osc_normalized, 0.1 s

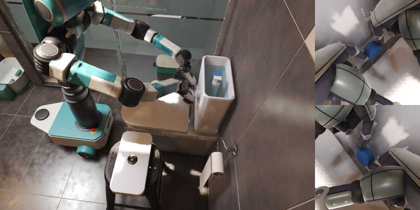R 665 35 489, -23 -3 -97, 92 32 -23, 65, tips 87 -15 94, 20 101 120, 5 29 74, -8 26 68, -19 29 65. L 661 134 495, -34 -12 -94, -92 23 30, 75, tips 51 20 113, 26 -110 116, 5 -29 74, -8 -26 69, -19 -29 66. Camera 594 -781 1508, -7 60 -79, 99 12 1

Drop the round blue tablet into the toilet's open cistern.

[-0.006, -0.007, 0.026, 0.000, 0.000, 0.000, -0.44, 0.000, 0.000, 0.000, 0.000, 0.000, 0.000, 0.000, 0.000, 0.000, 0.000, 0.000, 0.000, 0.000, 0.000, 0.000, -0.010, -0.009, 0.026, 0.000, 0.000, 0.000, -0.61, 0.000, 0.000, 0.000, 0.000, 0.000, 0.000, 0.000, 0.000, 0.000, 0.000, 0.000, 0.000, 0.000, 0.000, 0.000]
